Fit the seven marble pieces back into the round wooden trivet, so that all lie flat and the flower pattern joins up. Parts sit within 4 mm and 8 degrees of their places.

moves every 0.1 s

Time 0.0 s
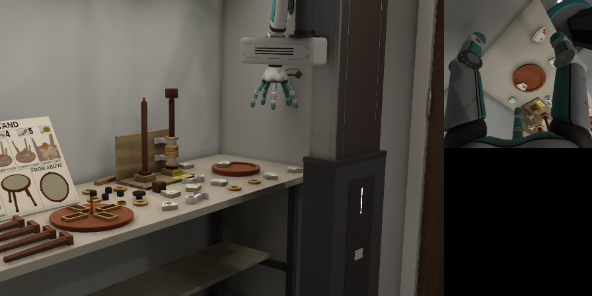C510 R557563853500600500430500429158t500410647i585472647m553573647r447573647l415472647e564412802

R500499499
B497503500
B490508500
B484513500
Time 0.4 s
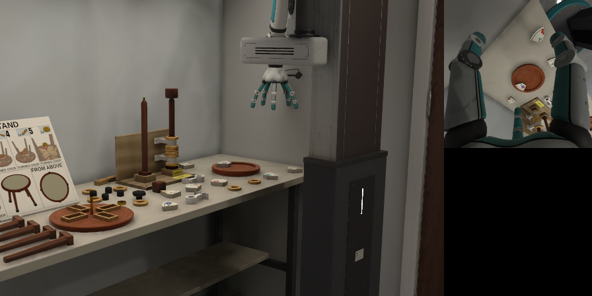C510 R557563851500600499430500429158t500410647i585472647m553573647r447573647l415472647e564412800

B485512500
hold
hold
hold
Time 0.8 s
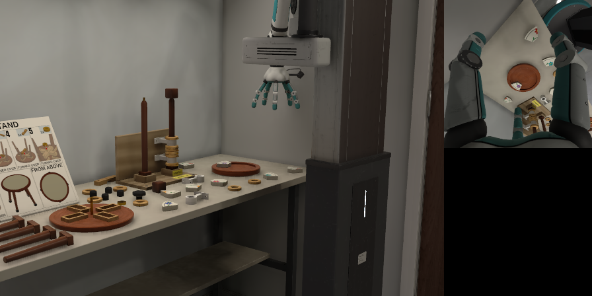C510 R557562845500600500430500429158t500410647i585472647m553573647r447573647l415472647e564412795

hold
hold
hold
hold
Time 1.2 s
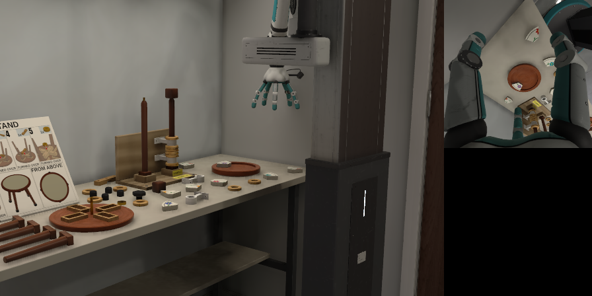C510 R557563846500600500430500429158t500410647i585472647m553573647r447573647l415472647e564412795

hold
hold
R500500498500502500500t500502500i498501500m499498500r501498500l502501500
R500502496500504500500t500506500i494502500m497495500r503495500l506502500
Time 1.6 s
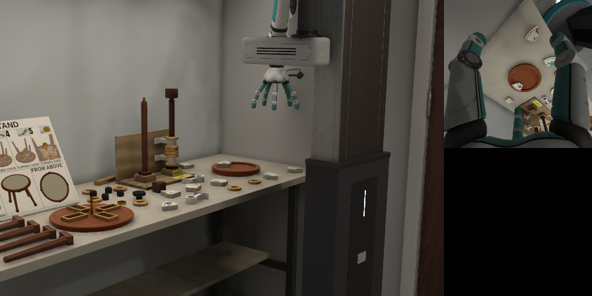C510 R557563846500600500429500430158t500411647i584473647m552571647r448571647l416473647e564412795

R500507492500510500500t500509500i492503500m495493500r505493500l508503500
R499512487500518500500t500510500i491503500m494492500r506492500l509503500
R497518482500526500500t500509500i490503500m494492500r506492500l510503500
R497522478501532500500t500507500i490503500m494492500r506492500l510503500
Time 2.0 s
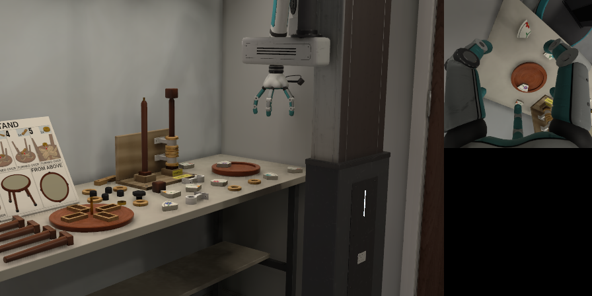C510 R556570840500600500410500456136t500424647i572477647m545561647r455561647l428477647e563414797

R497525475501536500500t500505500i490503500m494491500r506491500l510503500
R496526474500538500500t500505500i490503500m494491500r507491500l510503500
R496526474500538500500t500506500i490503500m493491500r507491500l510503500
R497526474500538500500t500507500i490503500m493491500r507491500l510503500
